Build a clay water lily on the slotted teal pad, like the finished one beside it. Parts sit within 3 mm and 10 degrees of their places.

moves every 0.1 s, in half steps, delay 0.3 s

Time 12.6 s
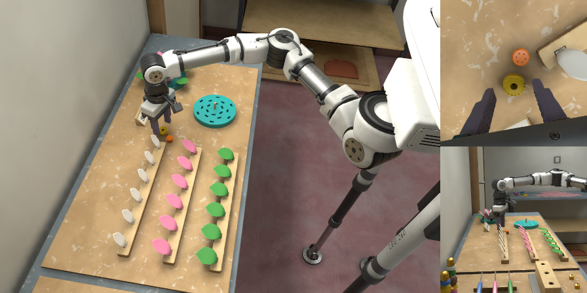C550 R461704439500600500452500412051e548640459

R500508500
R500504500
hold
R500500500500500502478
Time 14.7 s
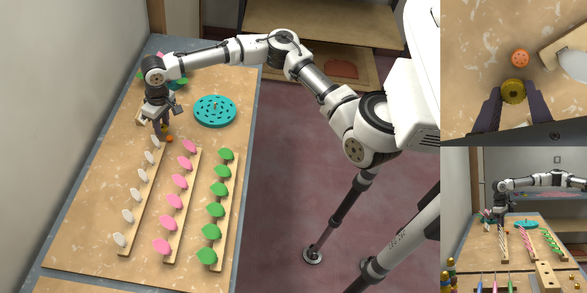C550 R460704439499600500452500412032e548639459

hold
hold
hold
hold
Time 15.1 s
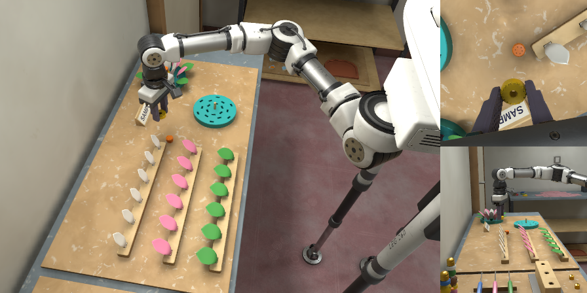C550 R461689439499600500452500412032e549633458

hold
R518488512e518486508
R540478523e538480517
R569476541e568482531
R587486551498500498500e587490537
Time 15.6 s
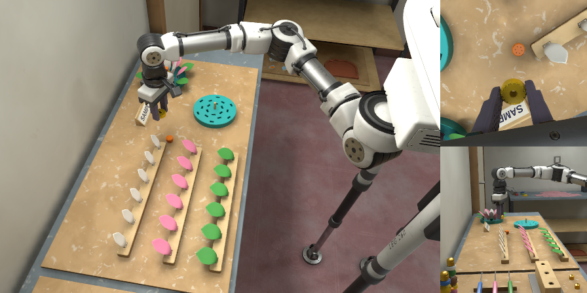C550 R460689439499600500452500412032e549633458

R597494559e599494537
R599498559e602498533
R601502559e602500527
R599508559e602504521
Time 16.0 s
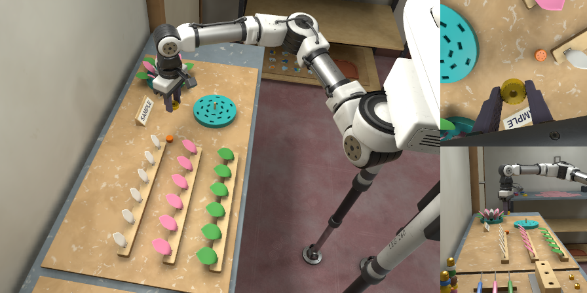C550 R473685446499600500452500412032e561630464

R587520553e592512515
R569532541e570514509
R540534523
R514528508
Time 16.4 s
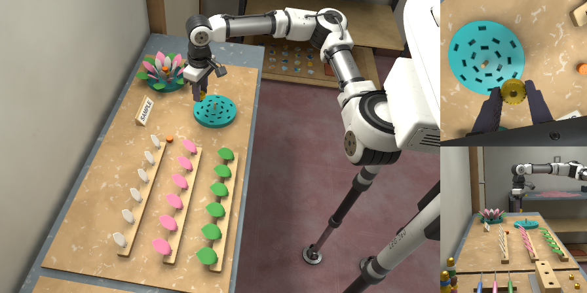C550 R493685458500600500452500412032e583630469

R502520502
R500514500
R500506500
hold
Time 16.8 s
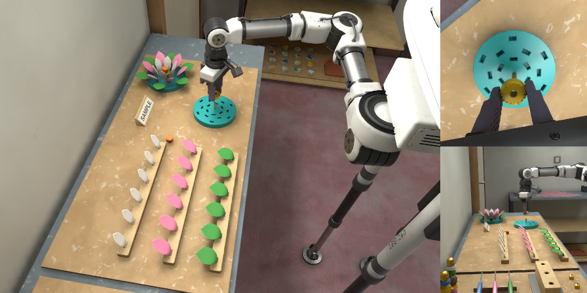C550 R503691464500600500452500412032e592633471

hold
R498502500
R500506498
R500510496500500502500
R500512496
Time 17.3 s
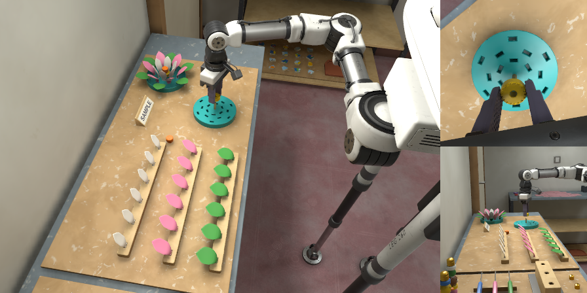C550 R502693464500600500452500412032e592634471

R500512498
R500512500
R500510500
R500510500
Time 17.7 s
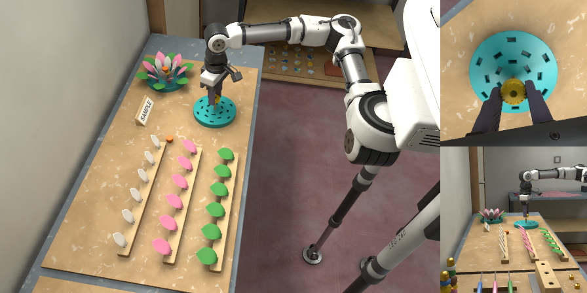C550 R502695464499600500452500412032e593635471

R500510500
R500510500
R500510500
R500510500
